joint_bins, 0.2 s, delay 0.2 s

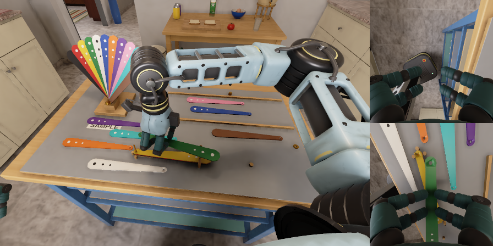R joints 98 36 -89 113 -82 93 -59, 401 -86 78, 0 -1 -100, 72 -69 0, 9, tips 19 -13 109, 19 12 109, -19 14 109, -19 -14 109. L joints 135 81 -123 135 -78 94 23, 338 282 87, 0 0 -100, 87 -49 0, 28, tips 19 22 109, 19 -22 109, -19 -22 109, -19 22 109. Torso joints 620. Head -24 48. Camera 125 -31 459, 61 -28 -74, -41 -91 0

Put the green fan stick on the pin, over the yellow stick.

126 127 126 128 126 126 126 0 128 128 128 128 128 128 128 128 128 128 128 128 128 128 128 128 128 128 128 65 128 128 128 128 128 128 128 128 128 128 128 128 128 128 128
